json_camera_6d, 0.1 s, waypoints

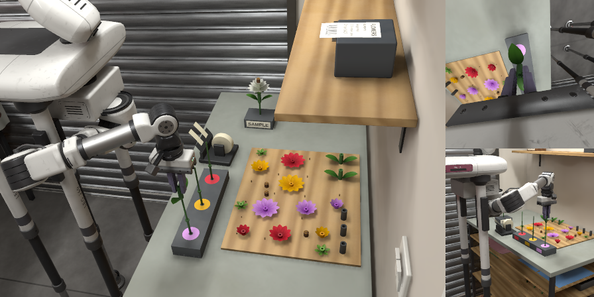R -119 108 1163, 11 79 60, -97 -6 25, 14. Base. Camera 997, -10 -80 -60
{"arm": {"position": [-0.119, 0.108, 1.163], "rotation": [-0.237, 0.604, -0.761, -0.966, -0.060, 0.253], "gripper": 0.014}, "base": [0.000, 0.000, 0.000]}

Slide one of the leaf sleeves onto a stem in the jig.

{"arm": {"position": [-0.116, 0.114, 1.171], "rotation": [-0.237, 0.604, -0.761, -0.966, -0.059, 0.253], "gripper": 0.010}, "base": [0.001, 0.000, 0.000]}
